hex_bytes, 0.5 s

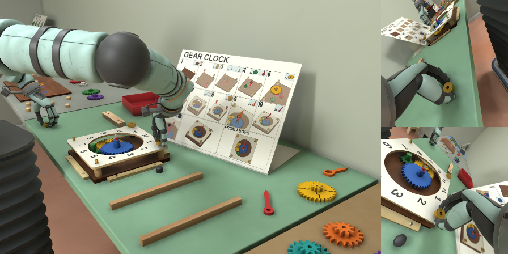R -91 400 952, -1 100 1, -36 -1 93, 23, tips 13 20 104, 21 57 106, 5 55 105. L -526 447 1243, 0 100 0, -95 0 32, 27, tips 13 -19 104, 20 -57 105, 6 -59 105. Base. Camera 461, -1 36 93, 100 2 0

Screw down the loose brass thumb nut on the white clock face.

7E585381E8267F38005997FF75D8018018A88008008BE800801801806800800800C288008088027F78267F980083A7FC800800800
